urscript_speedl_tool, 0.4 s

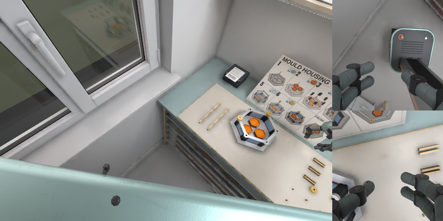R 673 691 252, 0 100 0, 55 0 -83, 37, tips 0 -28 145, 12 27 146, -12 27 147. L -226 719 47, 0 100 0, 99 0 -15, 38, tips 0 28 146, 12 -27 147, -12 -27 147. Base. Camera 826, 0 86 52, 100 0 0

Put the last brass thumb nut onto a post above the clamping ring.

speedl(in_tool([-0.006, 0.011, 0.004, 0.00, 0.00, -0.22]), a=5) # right
rq_move(179) # right
set_thumb([0.000, 0.000, 0.000]) # right
set_index([0.000, 0.000, 0.000]) # right
set_middle([0.000, 0.000, 0.000]) # right
speedl(in_tool([0.000, 0.000, 0.000, 0.00, 0.00, 0.00]), a=5) # left
rq_move(177) # left
set_thumb([0.000, 0.000, 0.000]) # left
set_index([0.000, 0.000, 0.000]) # left
set_middle([0.000, 0.000, 0.000]) # left
set_base([0.000, 0.000, 0.002])
